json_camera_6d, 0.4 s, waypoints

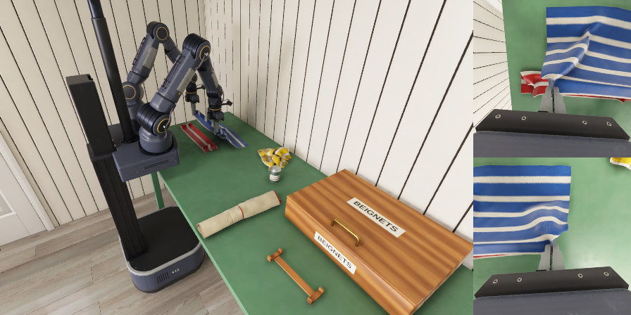R -115 -158 1457, 1 83 55, 53 47 -71, 3. L -280 -302 1679, 1 84 55, 53 46 -71, 3. Base. Camera 794, -1 -84 -55
{"right": {"position": [-0.115, -0.158, 1.457], "rotation": [0.850, -0.294, 0.438, 0.527, 0.466, -0.711], "gripper": 0.003}, "left": {"position": [-0.280, -0.302, 1.679], "rotation": [0.848, -0.296, 0.439, 0.530, 0.463, -0.711], "gripper": 0.003}, "base": [0.000, 0.000, 0.000]}

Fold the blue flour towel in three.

{"right": {"position": [-0.112, -0.150, 1.457], "rotation": [0.850, -0.295, 0.437, 0.527, 0.466, -0.710], "gripper": 0.003}, "left": {"position": [-0.278, -0.293, 1.680], "rotation": [0.848, -0.296, 0.439, 0.529, 0.463, -0.711], "gripper": 0.003}, "base": [0.000, 0.000, 0.000]}
